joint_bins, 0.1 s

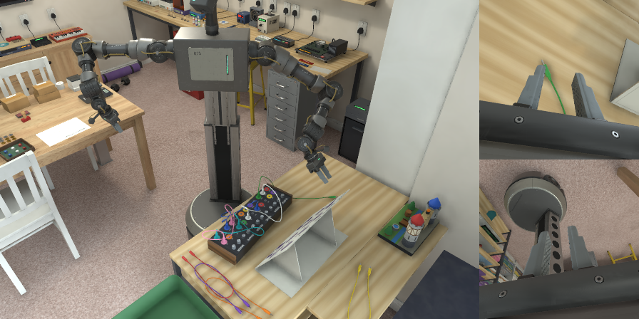R joints 15 93 -44 120 -71 5 -26, 218 -509 1034, -24 20 -95, -62 -79 -1, 24. L joints 5 63 -40 103 -22 -73 -43, 412 581 917, 36 60 -71, 89 -44 8, 37. Torso joints 924. Base. Camera 1806 290 2115, -78 -8 -62, -8 100 -2

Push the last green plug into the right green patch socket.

128 128 128 127 128 128 128 55 135 125 112 118 144 133 119 85 128 128 128 128
